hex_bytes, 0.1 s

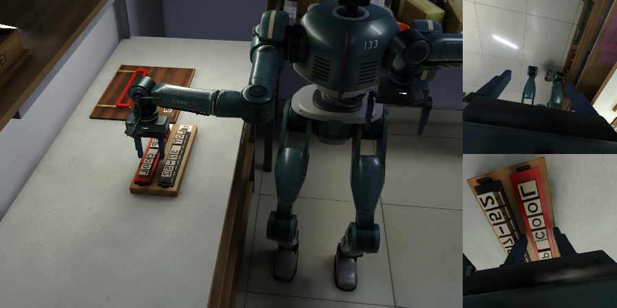R -241 917 1169, 0 100 -1, -99 0 13, 53. L 378 720 1016, 0 100 0, -98 0 19, 110. Base. Camera 1790, -1 62 79, 100 1 0

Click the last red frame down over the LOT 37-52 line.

80480677D800800800855800800800800800800000800800800
